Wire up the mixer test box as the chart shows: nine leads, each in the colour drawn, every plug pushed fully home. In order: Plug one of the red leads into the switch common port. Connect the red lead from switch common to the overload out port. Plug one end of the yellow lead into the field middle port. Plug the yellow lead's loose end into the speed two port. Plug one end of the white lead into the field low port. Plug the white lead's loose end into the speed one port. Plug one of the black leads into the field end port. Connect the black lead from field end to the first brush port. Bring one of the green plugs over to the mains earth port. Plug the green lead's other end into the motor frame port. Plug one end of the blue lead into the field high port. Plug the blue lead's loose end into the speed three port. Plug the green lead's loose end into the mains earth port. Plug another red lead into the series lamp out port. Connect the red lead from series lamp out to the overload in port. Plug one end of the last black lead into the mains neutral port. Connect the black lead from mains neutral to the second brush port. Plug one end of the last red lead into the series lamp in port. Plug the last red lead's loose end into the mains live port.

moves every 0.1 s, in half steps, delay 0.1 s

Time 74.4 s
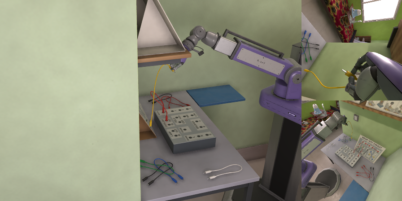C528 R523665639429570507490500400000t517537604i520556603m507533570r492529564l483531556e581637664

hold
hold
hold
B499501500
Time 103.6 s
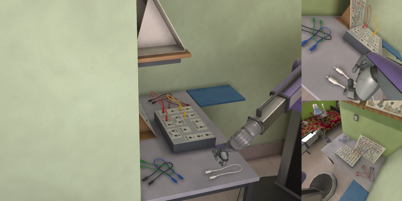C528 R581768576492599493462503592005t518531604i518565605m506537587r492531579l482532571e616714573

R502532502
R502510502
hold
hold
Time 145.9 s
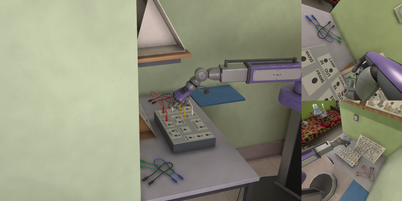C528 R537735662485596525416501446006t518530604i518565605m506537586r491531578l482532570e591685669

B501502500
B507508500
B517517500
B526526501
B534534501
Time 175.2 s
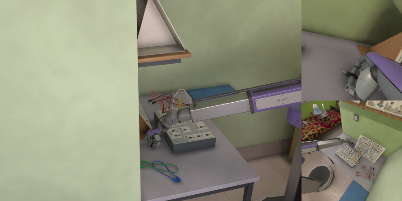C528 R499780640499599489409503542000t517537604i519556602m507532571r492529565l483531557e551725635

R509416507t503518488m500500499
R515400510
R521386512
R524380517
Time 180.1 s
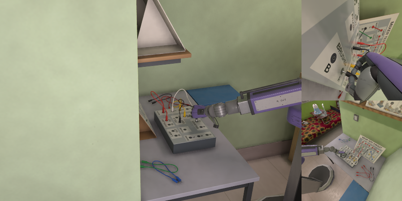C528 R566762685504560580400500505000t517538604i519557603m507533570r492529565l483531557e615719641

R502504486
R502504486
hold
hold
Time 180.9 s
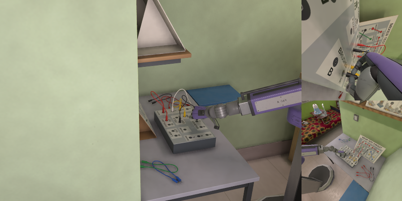C528 R566762683504560580400500505000t517538604i519557603m507533570r492529565l483531557e615720639

R500504496
R500506496
R500510496
R500510498
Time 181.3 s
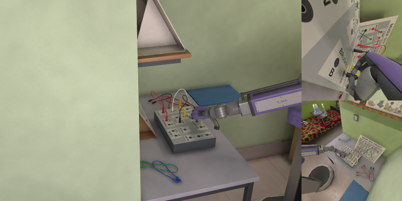C528 R566763682504560580400500505000t516538604i519557603m507533570r492529565l483531557e615720639

R500510498t504519484i503486492
R500512500
R500512500
R500514500
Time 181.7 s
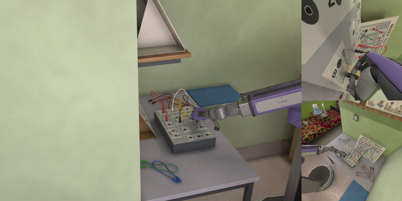C528 R566764682504560580400499505000t515538604i519557604m507533570r492529565l483531557e615721639

hold
hold
hold
hold
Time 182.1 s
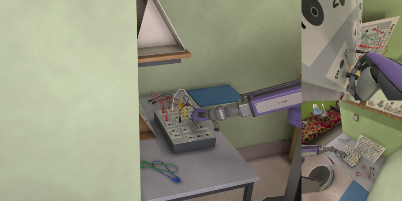C528 R566765682504560580400499505000t516538604i519557604m507533570r492529565l483531557e615722639

R500506502
R500508502
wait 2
R500504502t503510494i501492496r500500499
R500502502t501500500i500499500r500500499
Rt500499500i500501500r499500500
R500500500r499500500
R499486488t500499499i500501500r500500499
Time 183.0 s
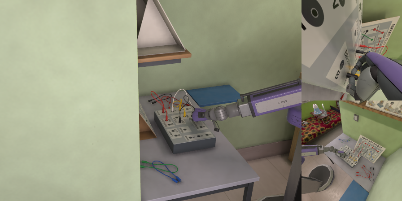C528 R566765681504560580400500505000t516537604i519559604m507533570r492529565l483531557e615722638

R499470472t500498500i500501500r500500499
R497456453t500495500i499505501m500500501r500500501l500500501
R496450445t501492501i499508501m500502505r500500504l500499505
R497448453498502500500t501493500i499507501m500502510r499502509l499500508
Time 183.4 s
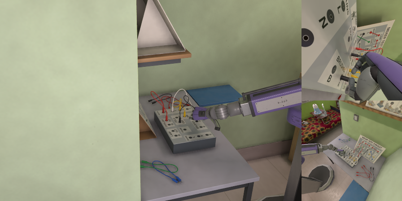C528 R566756672504560580400500505004t516530604i518565605m507534573r492529568l483530560e615716632

R494450463496504500500t501496500m500501506l500501506
R480446458492510499500t501499500m499502509r499502506l500502508
R466440446486516500500t501500500m499502507r500501503
R445446434480520502500m500501506r500501503l500501505
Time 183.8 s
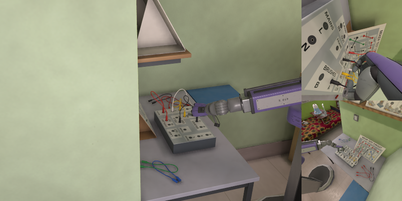C528 R562746664509565575401500512008t517528604i518567605m506535583r491531576l482531568e610705624

R428456426475524503500m500501503
R416470422473526505500m500501502l500501502
R410478422473526505500
R408486424475526507500
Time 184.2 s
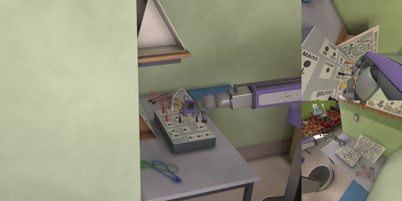C528 R544739646520579558405501531009t518528604i518567605m506536586r491532578l482532570e589695614

R409492426475526509500m500500501
R417496433475526511500
R424498441477526512500
R440502455479522510500
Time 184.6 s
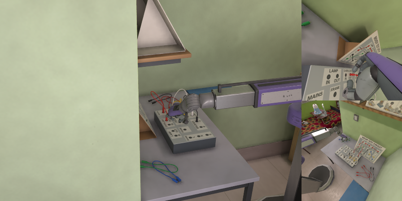C528 R529739633523588542411501547009t518528604i518567605m506536587r491532578l482532570e568691605

R457506467483516508500
R480504484491510505500
hold
R502498500
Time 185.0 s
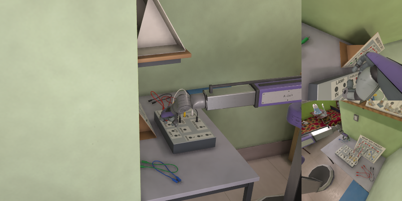C528 R523740628523592533416502554009t518528604i518567605m506536587r491532578l482532570e562691603

hold
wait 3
R502500502
hold
hold
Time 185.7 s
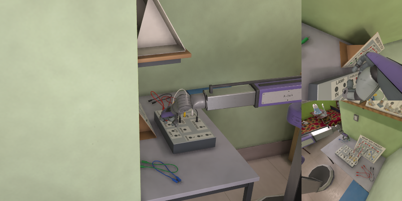C528 R523741628523592533416502553009t518528604i518567605m506536587r491532578l482532570e562691603

hold
B504499500
B514496500
R500500500 B525493500
B527493500
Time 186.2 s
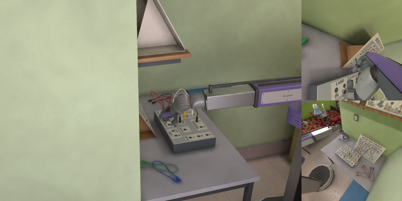C528 R520740627522592533415501553009t518528604i518567605m506536587r491532578l482532570e557691601

B518495500
hold
hold
hold
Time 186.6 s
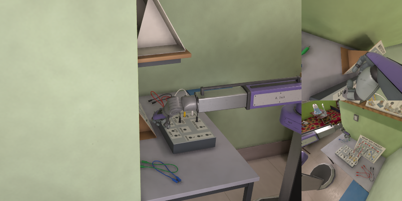C528 R513740625523591533416502553009t518528604i518567605m506536587r491532578l482532570e553691600

hold
hold
hold
hold
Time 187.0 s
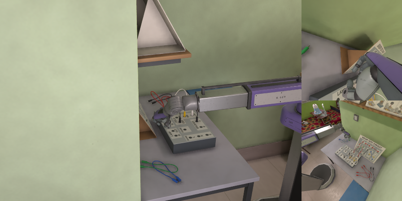C528 R513741625523592533415502553009t518528604i518567605m506536587r491532578l482532570e552691599

R498492498496506504500
R493490493489512507500
R482508482483520512500
R471534473478526516500
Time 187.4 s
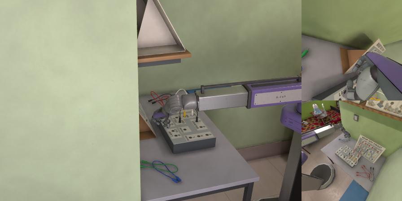C528 R511741623521595525420502560009t518528604i518567605m506536587r491532578l482532570e550690599

R462558464476530519500
R458574459476532521500
R458582459478532522500
R462584460480530522500
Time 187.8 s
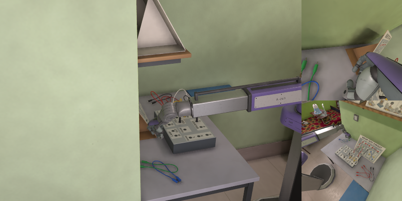C528 R503755614511599505435503576009t518528604i518567605m506536587r491532578l482532570e543701596

R466578464481528524500
R473572469483526522500
R482562478488520517500
R489548487493514513500
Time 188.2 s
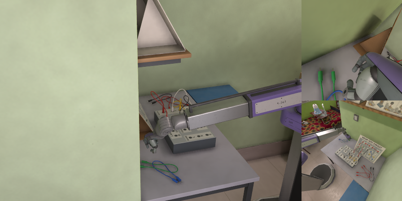C528 R496771607496600494449504586009t518528604i518567605m506536587r491532578l482532570e540715592

R494524495
hold
hold
hold
R502498500
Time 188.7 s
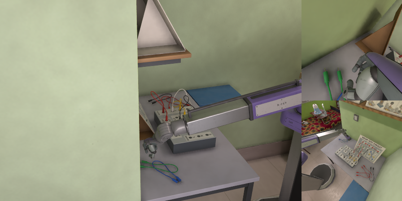C528 R495774606493599492452503587009t518528604i518567605m506536587r491532578l482532570e540718591

R502500500
R496510498500504500500
R486522496500506500500
R481532494500508500500
R479536492500508500500
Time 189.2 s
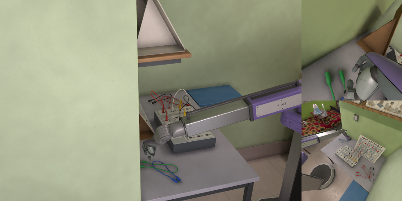C528 R492780605492599493456503590009t518528604i518567605m506536587r491532578l482532570e536722590

R485536492
R494534497
R500524500500502502500
R502512500
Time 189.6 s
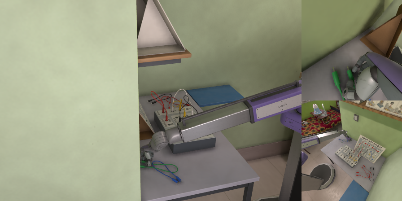C528 R490786604492599493457503590009t517528604i518567605m506536587r491532578l482532570e533729589

hold
hold
Rt500502500i500499501
Rt500505500i500496500
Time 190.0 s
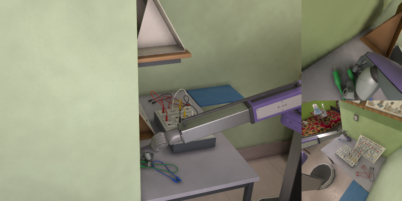C528 R490786604491599493458503591008t518529604i518566604m506536587r491532578l482532570e534729589

hold
Ri500496500
Rt500502500i500496500
Rt500497500i500496500
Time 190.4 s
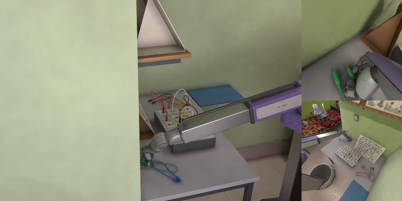C528 R490786604491599493458503591001t517533604i518561604m506536587r491532578l482532570e534729589

Rt500498499i500500501
R500502500t500501499i500499500m500499498r500499498l500500499
Rt501506498i501496498m500498496r500499496l501499496
Rt501507498i501495498m500498496
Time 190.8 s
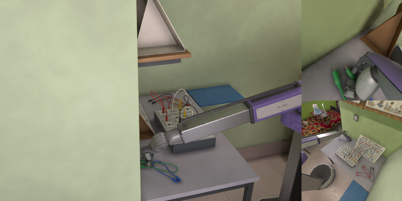C528 R490786604492599493458503591000t518533603i519559603m507535585r491531577l482532568e533729589

Rt501507498i501495498m500498496r500499496l502499496
R502500500i501495498m500498496r500499496l502500496
Rm500498496r500499496l501500496
Rt500506498i501494498m500499496r500499496l501499496
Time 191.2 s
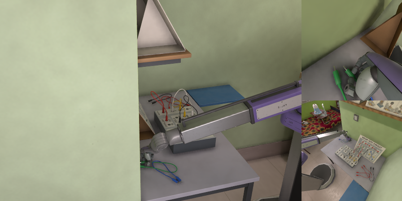C528 R490786604492599493458503591000t518536603i519558603m507532579r492530572l484531562e533729588

Rm500499496r500499496l500499496
Rm500499496r500499496
Rm500499496r500499496
Rm500500496r500500496l500501498
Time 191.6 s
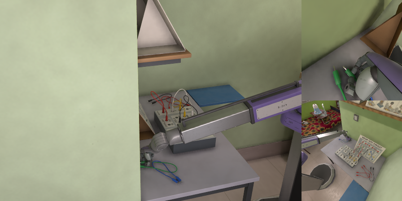C528 R490786604491599493458503591000t518536603i519558604m507531574r492529568l483530558e533729588

hold
Rm500500498r500500496
R502498500t501509495i502490494m500501499r500501497l501500501
R502488500t502515491i503484489l501500502
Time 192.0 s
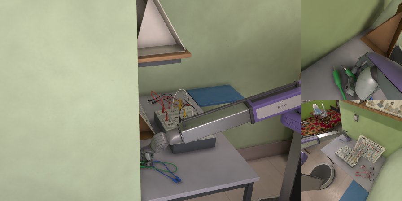C528 R490786604492599493458503591000t518537603i522558604m507532572r492529565l483531557e534729588

R504476498t502516490i502484488m500501499r500500498l501500501
R511462495t503518489i501483487
R519448490i503484489m500500499
R528436487
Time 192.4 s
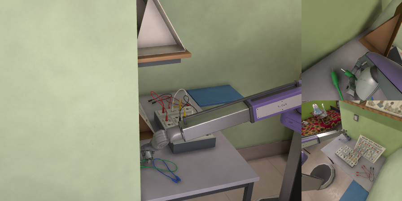C528 R492779603492599493458503590000t516537604i520556603m507533571r492529565l483531557e536723588

R534422484m500500499
R538410480
R541406478
R541406478500498498500
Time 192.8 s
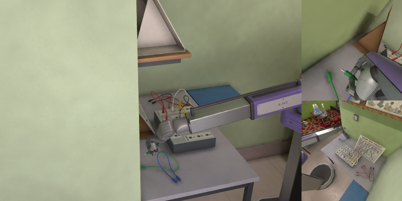C528 R499762599491599493458503590000t516537604i519556603m507533570r492529565l483531557e543708584

R541404478500492498500
R541406478500486496500t505518487
R543406478503480494500
R543408476505472494500
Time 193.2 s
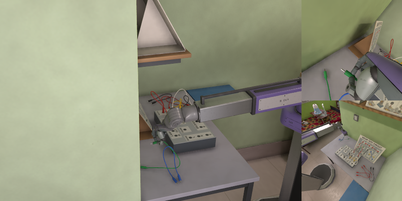C528 R508743594494600493450503586000t517537604i519556603m507533570r492529565l483531557e552691582

R543408476505464492500
R541408476507456493500
R541410476509452493500
R541416478509450493500
